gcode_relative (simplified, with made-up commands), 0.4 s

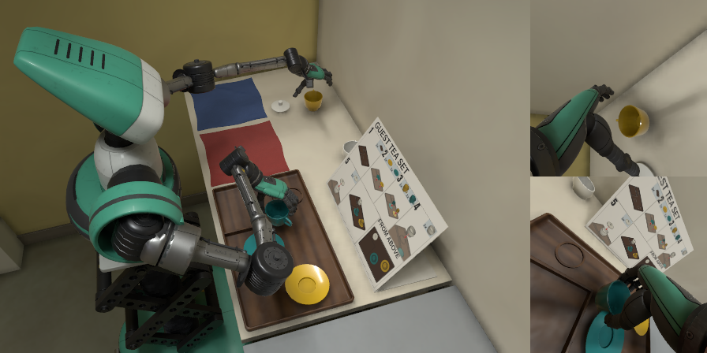R 379 -30 105, -3 -24 -97, 99 -14 1, 66, tips 15 7 125, 21 88 126, 4 88 125, -12 84 122, -28 86 109. L 673 488 99, -5 25 -97, -98 -18 0, 96, tips 15 29 113, 21 -122 113, 4 -122 115, -13 -123 111, -29 -119 90. Base. Camera 193 -795 1142, 13 65 -75, 96 -26 -5

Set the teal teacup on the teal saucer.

T1 G91 G1 X-41.2 Y-39.7 Z1.3 A0.0 B0.3 C-16.5 S50.8
